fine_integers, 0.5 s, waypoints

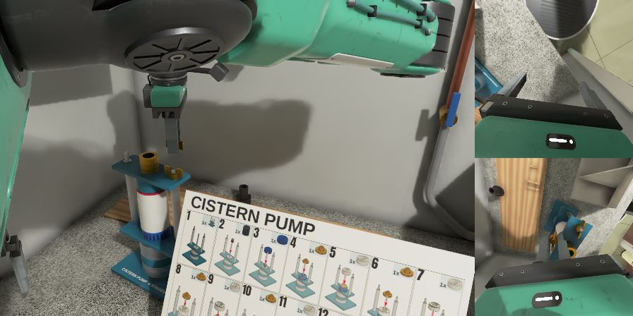R 474 -334 1077, 0 0 -100, -93 36 0, 15. L 347 3 942, 0 0 -100, 0 100 0, 110. Base. Camera -203 -198 1402, 83 -32 -46, -36 -93 0
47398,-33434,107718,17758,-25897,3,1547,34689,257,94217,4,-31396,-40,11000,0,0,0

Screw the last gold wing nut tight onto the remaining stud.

51033,-25951,108870,17313,-26070,-30,38,34693,276,94210,4,-31400,-19,11000,6,7,0
